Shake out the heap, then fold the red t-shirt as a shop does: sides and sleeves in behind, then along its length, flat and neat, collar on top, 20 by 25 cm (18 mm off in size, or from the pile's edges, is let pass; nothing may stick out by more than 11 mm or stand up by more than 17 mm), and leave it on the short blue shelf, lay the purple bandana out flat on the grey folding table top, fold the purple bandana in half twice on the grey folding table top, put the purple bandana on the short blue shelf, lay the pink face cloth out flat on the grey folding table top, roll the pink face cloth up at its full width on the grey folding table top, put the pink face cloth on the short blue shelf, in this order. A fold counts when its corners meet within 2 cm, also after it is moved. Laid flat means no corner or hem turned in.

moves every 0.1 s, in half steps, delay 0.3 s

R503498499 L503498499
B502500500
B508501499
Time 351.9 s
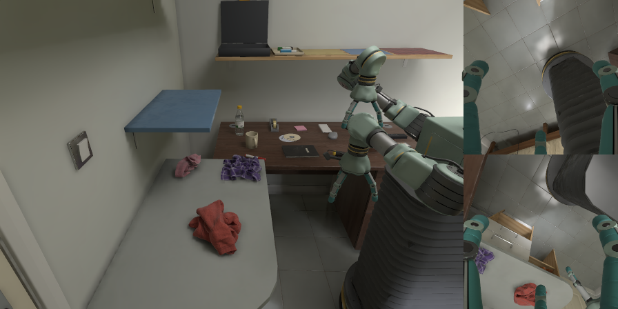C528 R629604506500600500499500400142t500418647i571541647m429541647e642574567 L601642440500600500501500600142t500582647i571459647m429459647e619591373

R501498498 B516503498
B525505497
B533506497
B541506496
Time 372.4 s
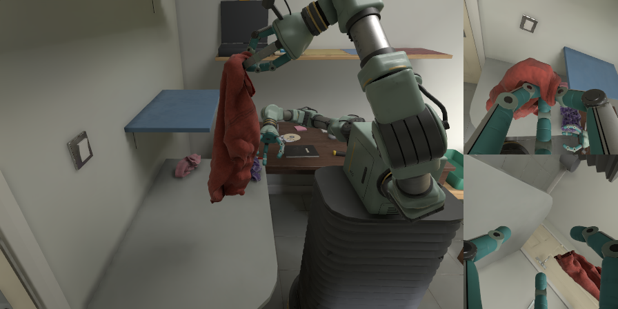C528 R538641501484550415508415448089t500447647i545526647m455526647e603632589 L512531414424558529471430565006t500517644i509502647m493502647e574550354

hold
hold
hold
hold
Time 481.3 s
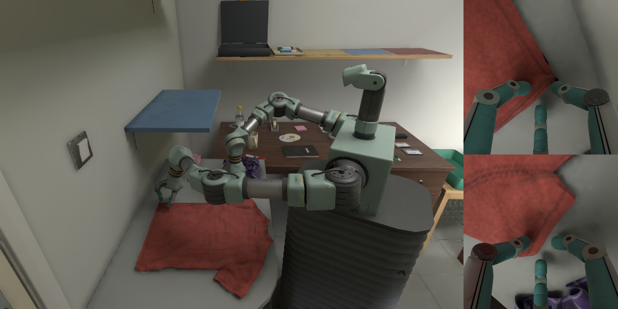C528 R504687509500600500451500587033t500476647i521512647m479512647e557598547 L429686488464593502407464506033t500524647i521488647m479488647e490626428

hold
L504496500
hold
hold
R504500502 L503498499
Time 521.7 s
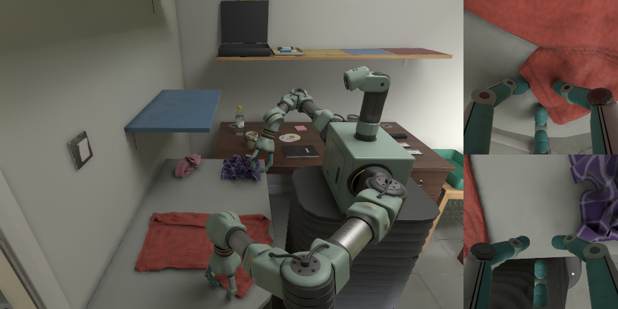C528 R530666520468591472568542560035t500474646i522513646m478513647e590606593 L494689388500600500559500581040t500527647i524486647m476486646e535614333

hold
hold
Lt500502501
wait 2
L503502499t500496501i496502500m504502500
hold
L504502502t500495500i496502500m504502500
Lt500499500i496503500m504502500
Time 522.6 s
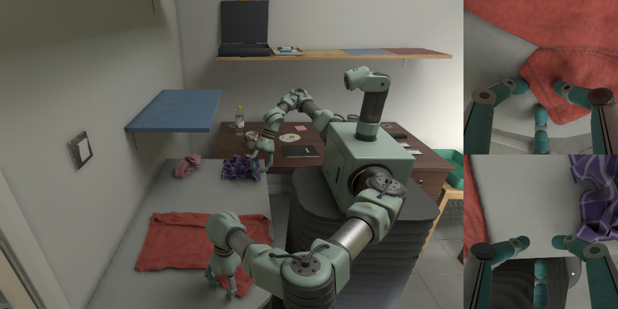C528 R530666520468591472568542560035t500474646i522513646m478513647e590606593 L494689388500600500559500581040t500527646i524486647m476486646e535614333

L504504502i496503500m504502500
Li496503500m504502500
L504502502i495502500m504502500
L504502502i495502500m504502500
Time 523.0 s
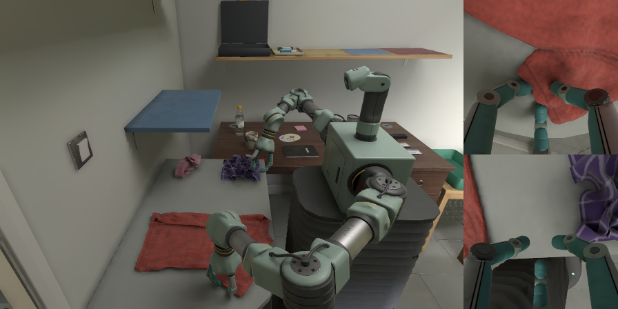C528 R530666520468591472568542560035t500474646i522513646m478513647e590606593 L495689389500600500559500581030t500524647i519489647m481489647e535614333

L505502503i495502500m504503500
L505502503i495503500m504503500
L505502503i495503500m505503500
L505502503i495503500m505502500
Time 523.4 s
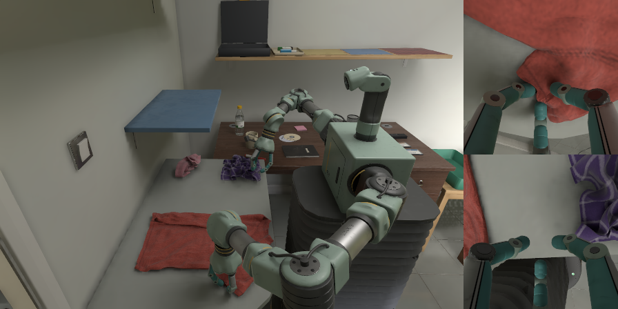C528 R530666520468591472568542560035t500474646i522513646m478513647e590606593 L495689389500600500559500581022t500523646i514491647m485491647e535614333

L505502503i495503500m505503500
L507502504i495504500m505503500
Li495504499m505503499
Li494504499m506503499
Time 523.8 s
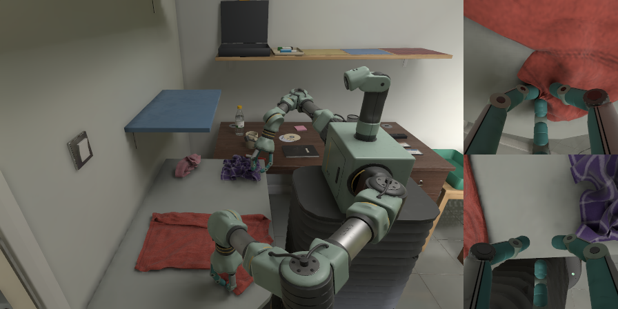C528 R530666520468591472568542560035t500474646i522513646m478513647e590606593 L495689390500600500559500581014t500522646i509494647m490494647e535614333

L506504501i494504499m506503499
Li494504499
Lt500496499i493505496m507503496
L506504501t500485494i481512486m520510486
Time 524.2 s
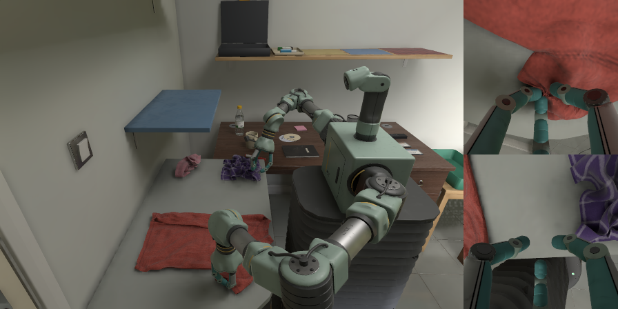C528 R530666520468591472568542560035t500474646i522513646m478513647e590606593 L495689390499600500559500581008t500523646i506496648m494497647e534614333

Lt500477489i471517475m530515476
L504502500t500479489i469517472m532515473
hold
hold
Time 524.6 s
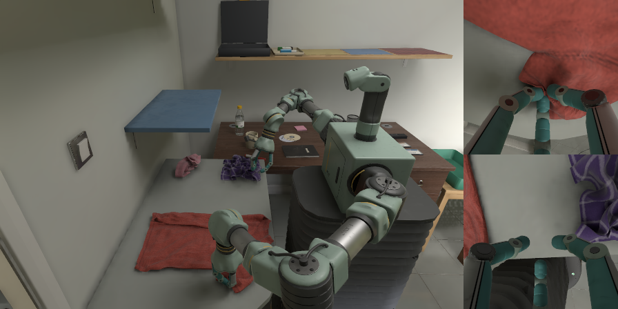C528 R530666520468591472568542560035t500474646i522513646m478513647e590606593 L495689390499600500559501581002t500517644i504500647m494501647e534614333

L504492500
L504482505
L504466509
L503454515
L503448520500496500500
L503446524500492500500
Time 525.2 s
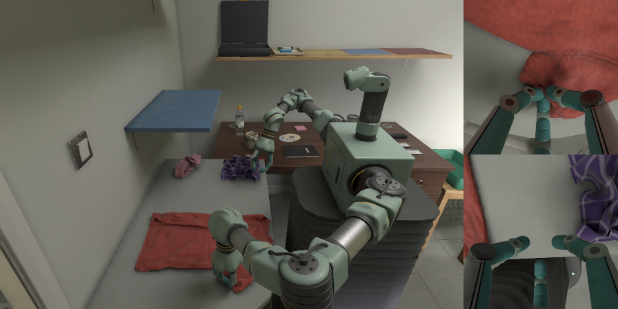C528 R530666520468591472568542560035t500474646i522513646m478513647e590606593 L496688391500600500559500581001t500516644i504500647m494501647e534614334

L503450529501486498500
L502452533501480498500
L503456536500476500500
L504458539500474500500
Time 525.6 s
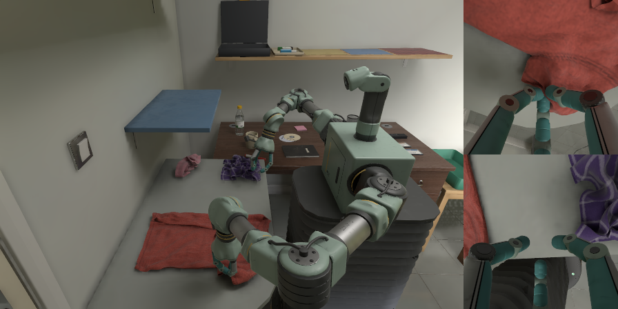C528 R530666520468591472568542560035t500474646i522513646m478513647e590606593 L496680394500600500557500583001t500516644i504500647m494501647e533610335

L507462542500474500500
L505466546500474500500
L505472549500474500500
L504478550500472500500
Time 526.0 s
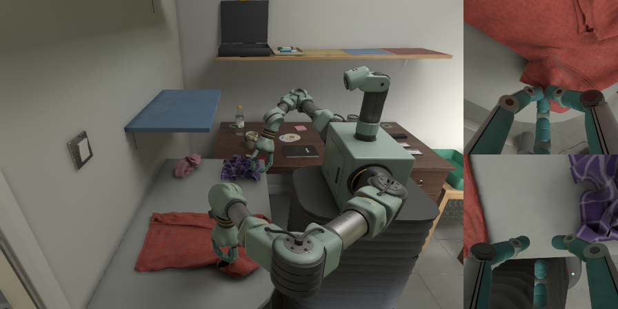C528 R530666520468591472568542560035t500474646i522513646m478513647e590606593 L496673400500600500545500589001t500516644i504500647m495501647e531606339

L506482551500470500500
L505486553500470500500
L504488555502470501500
L505490553502470501500
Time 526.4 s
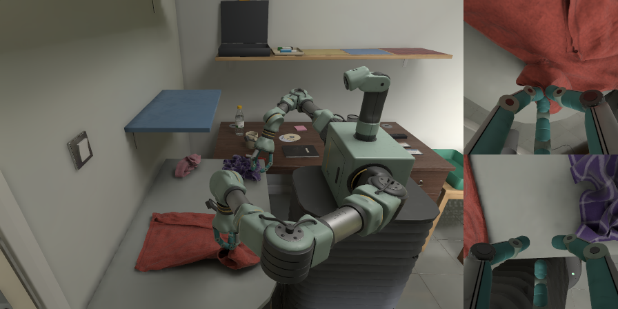C528 R530666520468591472568542560035t500474646i522513646m478513647e590606593 L497669409500600500530500595001t500516644i504500647m495501647e527604344

L506494544502474501500
L504494534500480500500
L503496520
hold
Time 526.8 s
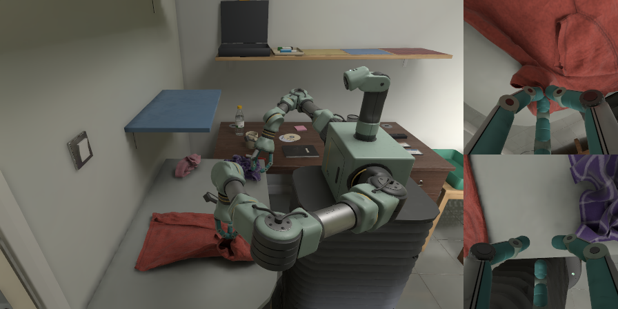C528 R530666520468591472568542560035t500474646i522513646m478513647e590606593 L498667418500600500513500599001t500516644i504500647m495501647e522604351

hold
hold
hold
hold
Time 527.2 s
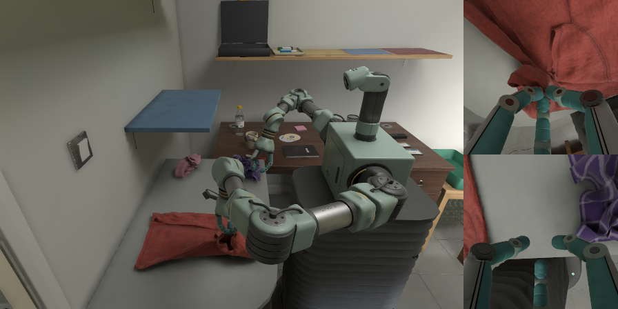C528 R530666520468591472568542560035t500474646i522513646m478513647e590606593 L498667422500600500506500600001t500516644i504500647m495501647e520605355

hold
L502498496
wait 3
L503498504495498502500
L502498508490496501500
L503500515482492504500
L503500520477490504500
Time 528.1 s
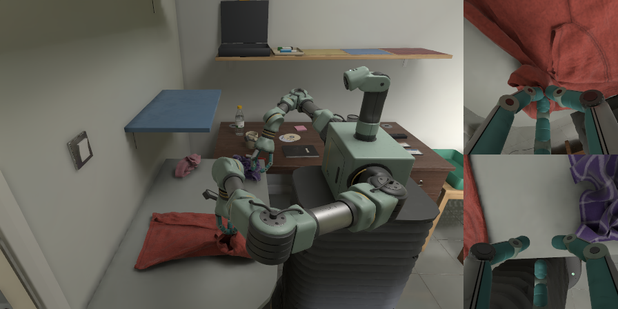C528 R530666520468591472568542560035t500474646i522513646m478513647e590606593 L498667421500600500506500600001t500516644i504500647m495501647e520605355

L504502525474490506500
L504502525472490505500
L504502525472490505500
L505504523470488504500
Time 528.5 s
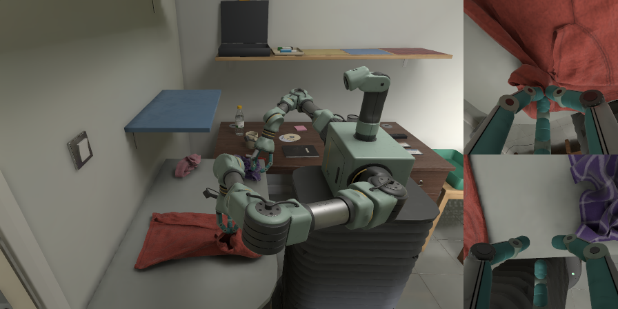C528 R530666520468591472568542560035t500474646i522513646m478513647e590606593 L498667423499600492503508600001t500516644i504500647m495501647e518602361

L504504523470488504500
L504504523472488505500
L504504525472490505500
L504506525472490505500
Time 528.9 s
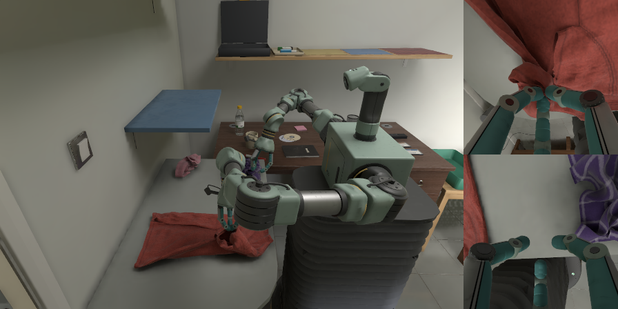C528 R530666520468591472568542560035t500474646i522513646m478513647e590606593 L498668427497597475496524597001t500516644i504500647m495501647e514599374

L505508528471490507500
L505510528473490508500
L505512528472490510500
L505514528474490511500
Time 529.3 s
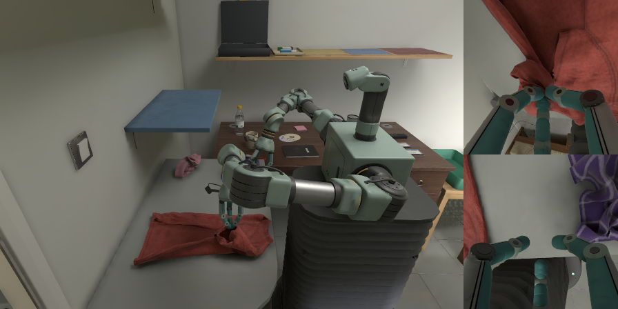C528 R530666520468591472568542560035t500474646i522513646m478513647e590606593 L499669431497591459489540591001t500516644i504500647m495501647e512596388

L505516528472490510500
L507518529472490510500
L507520529472490510500
L506518526475490509500
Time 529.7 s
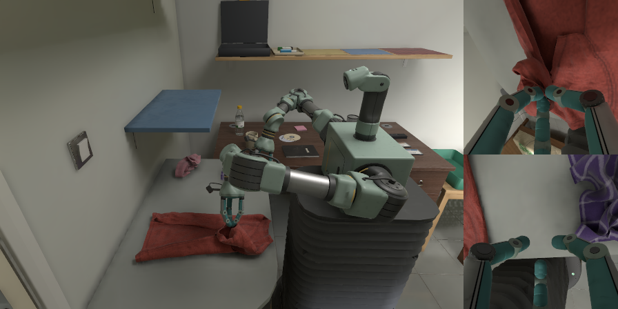C528 R530666520468591472568542560035t500474646i522513646m478513647e590606593 L499671436495583445481554582001t500516644i504500647m495501647e512596403

L505516521477492508500
L505512516483494507500
hold
hold
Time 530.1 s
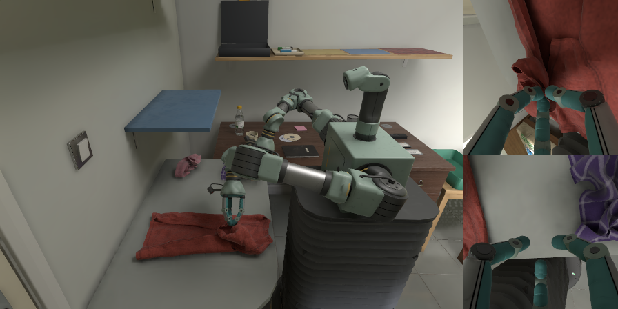C528 R530666520468591472568542560035t500474646i522513646m478513647e590606593 L500674441495573431473565571001t500515644i504500647m495501647e515599419

hold
hold
hold
hold
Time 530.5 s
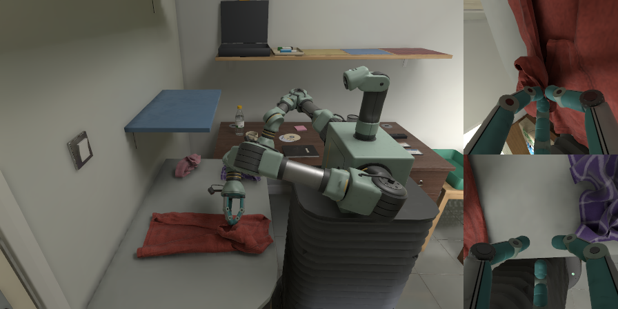C528 R530666520468591472568542560035t500474646i522513646m478513647e590606593 L500676443495567426470570565001t500515644i504500647m495501647e517601426

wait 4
L504502502
L504506505499498502500
L506510510499496502500
L507512513500496504500
L508514515500496504500
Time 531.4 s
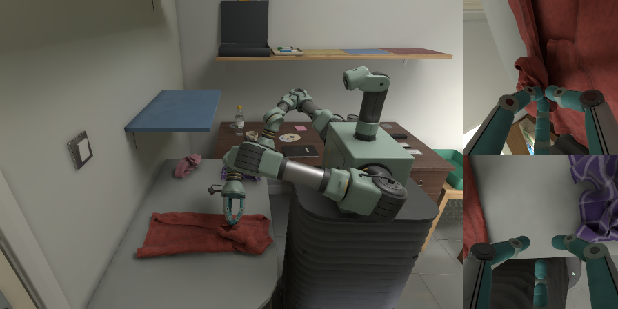C528 R530666520468591472568542560035t500474646i522513646m478513647e590606593 L500676443495567426470569565001t500515644i504500647m495501647e517601426

L510516515502496505500
L508516514503494504500
L508516514504494505500
L506516515506494506500
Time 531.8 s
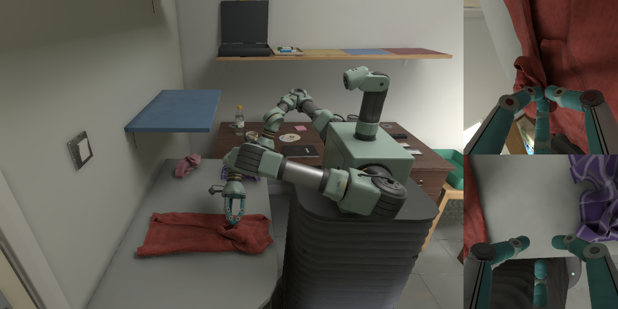C528 R530666520468591472568542560035t500474646i522513646m478513647e590606593 L501678445495567426467569564001t500515644i505500647m495501647e517603429

L507518513508496507500
L506516510507496504500
L505512507507498504500
L503506504504498502500
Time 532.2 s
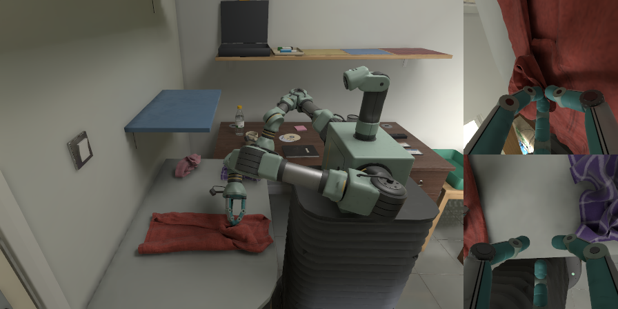C528 R530666520468591472568542560035t500474646i522513646m478513647e590606593 L502681447496568426464568564001t500515644i505500647m495501647e517606431

hold
L503498499
hold
hold
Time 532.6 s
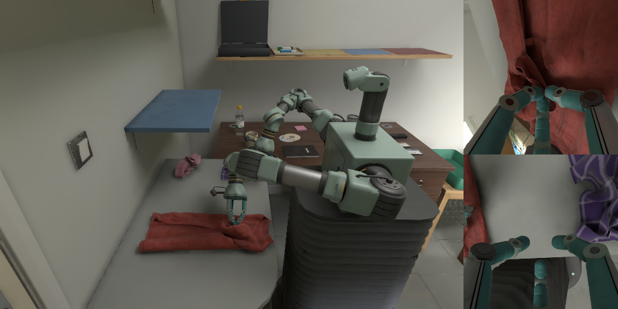C528 R530666520468591472568542560035t500474646i522513646m478513647e590606593 L503684450495570429461564566001t500515644i505500647m495501647e517608430

hold
L503496499
L502494501t500486493i475512479m525511480
L503494504t500497498i494500492m506500492
L503494504t500509502i514489499m487488499
L503494504t500512503i519487500m482486500
L503494504t500513503i519488502m481486502
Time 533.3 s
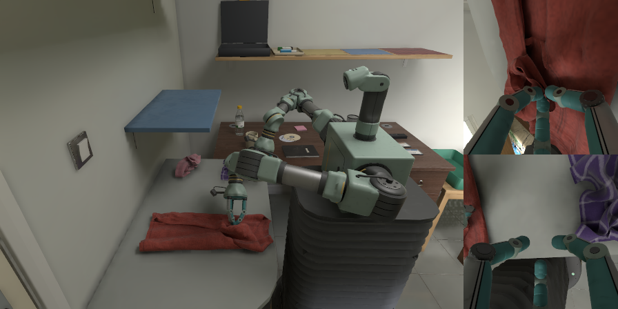C528 R530666520468591472568542560035t500474646i522513646m478513647e590606593 L503684450496571429460564566001t500516644i505500647m495501647e517608431

L503494504t500505501i510494501m489493501
L503494504m496498501
L501494503
L501494503
